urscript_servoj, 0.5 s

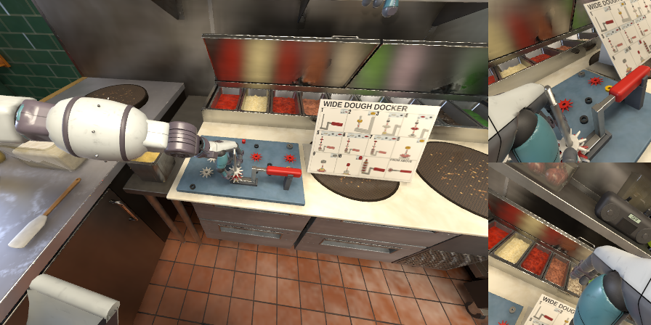R joints 112 35 -53 102 68 -111 54, 683 -125 1461, 0 0 -100, 100 0 0, 119, tips 21 -14 152, 30 130 154, 6 130 155. L joints 111 66 -119 129 45 -36 76, 561 160 986, -6 -31 -95, -97 26 -2, 12, tips 25 -35 133, 27 -79 136, 9 -55 79. Torso joints 527. Base. Head 14 48. Camera 156 19 1501, 65 17 -74, 25 -97 0
servoj([1.9479, 0.6147, -0.9181, 1.7789, 1.1837, -1.9439, 0.9459]) # right
rq_move(0) # right
set_thumb([0.021, -0.014, 0.152]) # right
set_index([0.030, 0.130, 0.154]) # right
set_middle([0.006, 0.130, 0.155]) # right
servoj([1.9440, 1.1551, -2.0725, 2.2519, 0.7786, -0.6297, 1.3262]) # left
rq_move(229) # left
set_thumb([0.025, -0.035, 0.133]) # left
set_index([0.027, -0.079, 0.136]) # left
set_middle([0.009, -0.055, 0.079]) # left
set_torso([0.527])
set_base([0.000, 0.000, 0.0000])
set_head([0.2527, 0.8332])

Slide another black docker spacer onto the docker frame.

servoj([1.9500, 0.6146, -0.9173, 1.7773, 1.1838, -1.9442, 0.9444]) # right
servoj([2.0542, 1.3166, -2.1838, 2.2066, 1.2572, -0.4694, 0.6023]) # left
rq_move(219) # left
set_thumb([0.024, -0.032, 0.133]) # left
set_index([0.026, -0.084, 0.135]) # left
set_middle([0.009, -0.054, 0.090]) # left
set_base([0.000, 0.000, 0.0003])
set_head([0.2521, 0.8304])
